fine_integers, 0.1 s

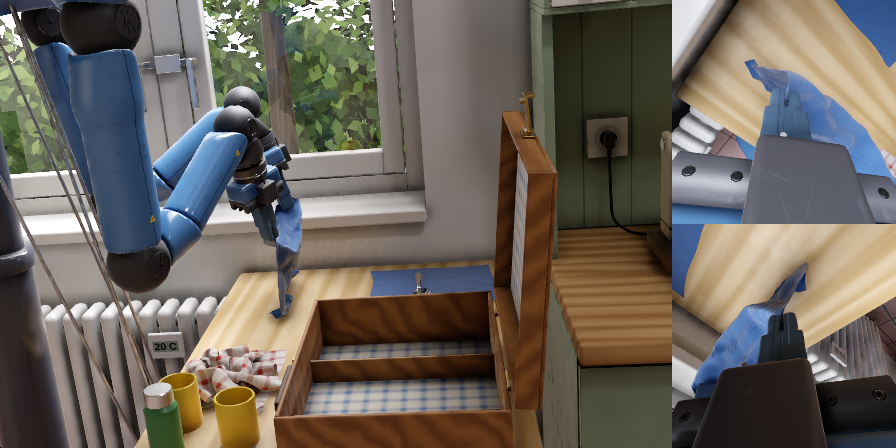R 362 -37 192, 23 15 -96, -92 -29 -27, 2. L 468 125 197, 29 -6 -96, -5 -100 5, 2. Base. Camera -185 -1514 659, 41 87 -28, 89 -45 -10
36229,-3738,19187,-23264,16936,-1423,163,46798,12511,19707,30489,-645,4476,203,0,0,0

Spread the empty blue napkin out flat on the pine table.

38298,-4902,21603,-22861,16385,-2137,0,48835,11739,21837,30116,77,5242,0,-4,-6,0
